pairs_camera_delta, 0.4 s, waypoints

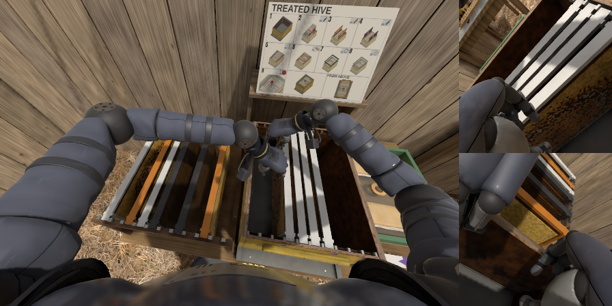R 175 -33 659, 3 49 87, -97 -19 14, 16, tips 14 25 124, 15 68 125, 6 43 70, -10 41 61, -22 39 56. L 142 77 579, 3 47 88, -97 -19 14, 16, tips 15 -25 124, 15 -68 125, 6 -45 70, -10 -41 62, -22 -40 55. Base. Head 0 54. Camera 807, 0 -58 -81

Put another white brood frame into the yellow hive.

R: position x=-121 y=-54 z=+37 rotation rx=+0.4 ry=+6.2 rz=+8.3 grip=-1 thumb thumb_x=+0 thumb_y=+1 thumb_z=-1 index index_x=+0 index_y=-1 index_z=+0 middle middle_x=+0 middle_y=+0 middle_z=+3 ring ring_x=+0 ring_y=-1 ring_z=+5 little little_x=+0 little_y=+0 little_z=+3 | L: position x=-145 y=-59 z=+43 rotation rx=-0.2 ry=+5.8 rz=+8.6 grip=-1 thumb thumb_x=+0 thumb_y=+0 thumb_z=+1 index index_x=+0 index_y=+0 index_z=+0 middle middle_x=+0 middle_y=+0 middle_z=+4 ring ring_x=+0 ring_y=+0 ring_z=+5 little little_x=+0 little_y=+0 little_z=+4 | base forward=+0 left=+0 turn_left=+0.0
